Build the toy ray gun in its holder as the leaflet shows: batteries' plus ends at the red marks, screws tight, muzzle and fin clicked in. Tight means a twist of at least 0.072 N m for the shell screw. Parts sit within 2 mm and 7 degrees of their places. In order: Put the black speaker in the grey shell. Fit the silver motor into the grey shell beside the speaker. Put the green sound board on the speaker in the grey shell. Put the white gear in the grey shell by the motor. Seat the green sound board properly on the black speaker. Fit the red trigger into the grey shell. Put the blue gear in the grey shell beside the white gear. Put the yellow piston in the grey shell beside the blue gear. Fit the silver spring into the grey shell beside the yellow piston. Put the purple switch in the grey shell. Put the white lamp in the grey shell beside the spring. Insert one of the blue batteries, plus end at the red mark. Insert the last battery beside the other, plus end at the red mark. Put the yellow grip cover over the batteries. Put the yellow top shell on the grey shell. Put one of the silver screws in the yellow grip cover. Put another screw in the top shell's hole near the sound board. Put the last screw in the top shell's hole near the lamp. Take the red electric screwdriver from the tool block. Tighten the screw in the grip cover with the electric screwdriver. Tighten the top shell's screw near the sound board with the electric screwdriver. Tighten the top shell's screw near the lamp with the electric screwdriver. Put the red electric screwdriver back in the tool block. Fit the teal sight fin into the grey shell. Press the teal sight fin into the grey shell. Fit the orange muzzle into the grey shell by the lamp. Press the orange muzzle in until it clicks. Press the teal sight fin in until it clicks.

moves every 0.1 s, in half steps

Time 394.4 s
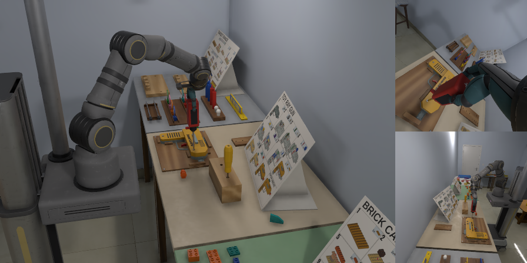C528 R493668621500600501482500598035t512513604i520560605m504561605e448589547

hold
hold
R501508497
hold
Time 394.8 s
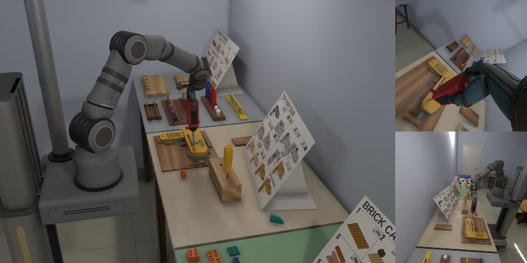C528 R493668621500600501482500598035t512513604i520560605m504561605e448589547

Rt504538487m500484495
hold
hold
hold
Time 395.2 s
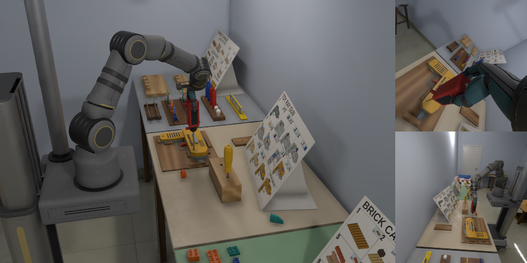C528 R493669621501600501482499598035t509513604i520560605m505562605e448589547

Rt507538487m500482494
R501508497
hold
hold
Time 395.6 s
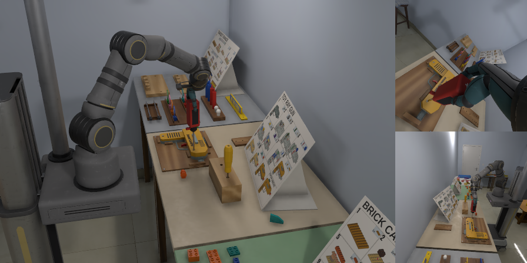C528 R493669621501600501482499598035t505513604i520559605m507563605e449589547

Rt512538487m498481493
hold
Rt519538487m497479492
hold
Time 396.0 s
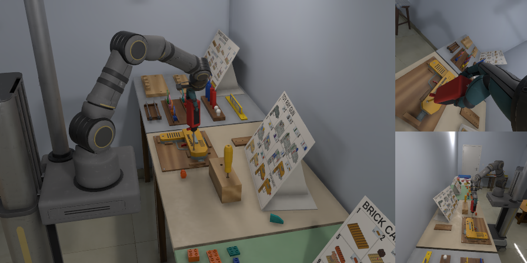C528 R492669621500600501481499598034t500514603i521558605m507563605e449589547

Rt523538487
hold
Rt525539486
hold
Rt527539485
